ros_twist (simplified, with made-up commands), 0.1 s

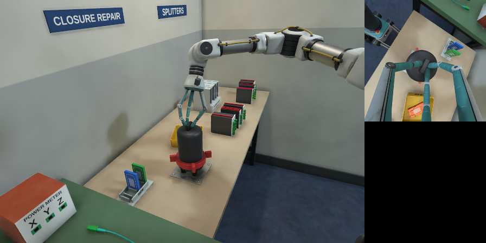R 637 -201 240, 0 44 -90, 100 -1 0, 13, tips 0 -15 198, 6 10 197, -6 10 197. Base. Camera 298 510 669, 41 -79 -46, -90 -43 -6

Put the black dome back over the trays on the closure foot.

twist: {linear: {x: -0.014, y: -0.030, z: 0.123}, angular: {x: -0.05, y: -0.08, z: -0.22}}
gripper: {position: 0.016}
thumb: {thumb_x: 0.000, thumb_y: -0.011, thumb_z: 0.001}
index: {index_x: 0.000, index_y: 0.000, index_z: 0.000}
middle: {middle_x: 0.000, middle_y: 0.000, middle_z: 0.000}
cmd_vel: {linear: {x: 0.000, y: 0.000}, angular: {z: 0.00}}
